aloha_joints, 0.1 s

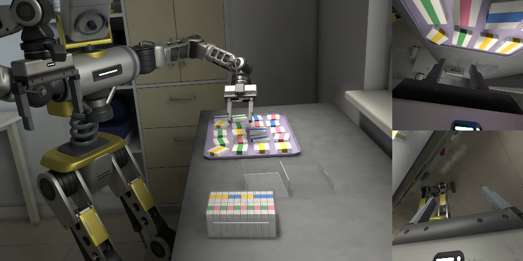R joints -6 113 33 114 -58 102 -144, 316 -342 309, 0 0 -100, 0 -100 0, 110. L joints 88 92 -101 113 -55 51 117, 389 299 111, 28 -65 -71, 92 40 0, 58. Torso joints 367. Base. Camera 1012 -796 518, -56 76 -33, 82 57 -8
[1.542, 1.601, -1.755, 1.973, -0.958, 0.886, 2.050, 0.53, -0.107, 1.975, 0.577, 1.992, -1.005, 1.787, -2.515, 1.00, 0.367, 0.000, 0.000, 0.000]

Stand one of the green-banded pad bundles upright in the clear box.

[1.471, 1.566, -1.802, 1.948, -0.946, 0.788, 1.974, 0.53, -0.106, 1.974, 0.577, 1.993, -1.005, 1.788, -2.515, 1.00, 0.367, 0.000, 0.000, 0.000]
